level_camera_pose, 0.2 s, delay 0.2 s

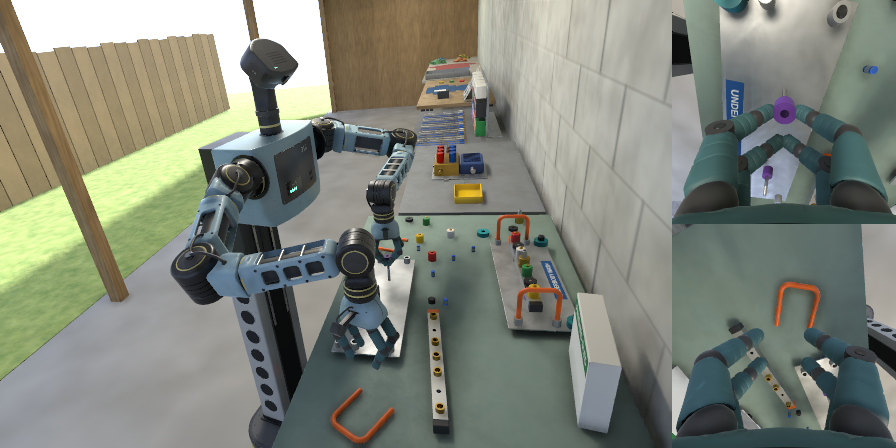R -9 575 630, 0 100 0, -82 0 57, 41, tips 19 -28 131, 19 29 131, -19 28 131, -19 -28 131. L 76 659 1107, 0 100 0, 100 0 -6, 16, tips 19 17 130, 19 -16 130, -19 -6 128, -19 4 128. Base. Camera 1607, -5 43 90, 99 12 0
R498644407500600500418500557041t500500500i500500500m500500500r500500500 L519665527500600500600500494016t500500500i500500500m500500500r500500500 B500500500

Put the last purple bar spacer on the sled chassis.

Ri500499500 L519667527500600500600500494001t500484493i500527486m500518489r500481489
